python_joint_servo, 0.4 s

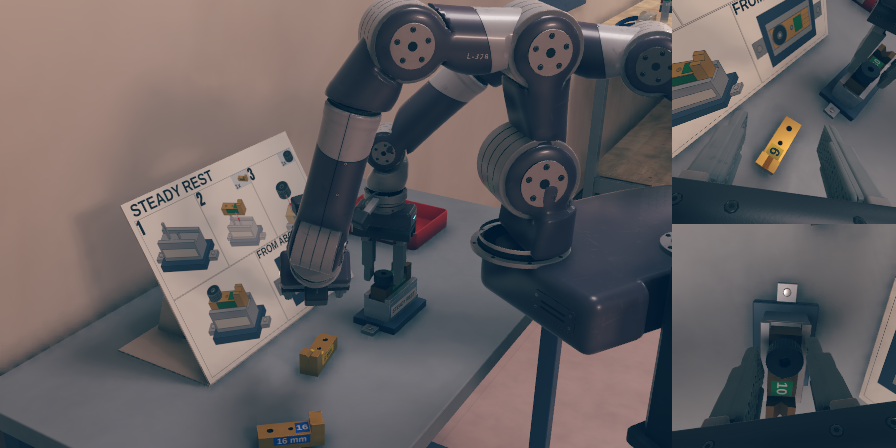R joints -52 54 19 63 0 45 97, 370 212 93, 0 0 -100, 71 70 0, 40. L joints 73 2 71 92 70 51 19, 290 382 145, 68 -30 -67, -41 -91 0, 65. Torso joints 803. Base. Camera -743 885 756, 81 -42 -40, -46 -89 0
right.servo_j([-0.910, 0.937, 0.331, 1.092, 0.005, 0.781, 1.701])
right.gripper.move(0.040)
left.servo_j([1.279, 0.037, 1.234, 1.612, 1.229, 0.898, 0.331])
left.gripper.move(0.065)
torso.move(0.803)
base.move(0.000, 0.000, 0.000)

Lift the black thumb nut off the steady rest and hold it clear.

right.servo_j([-0.910, 0.943, 0.328, 1.083, 0.002, 0.790, 1.036])
right.gripper.move(0.000)
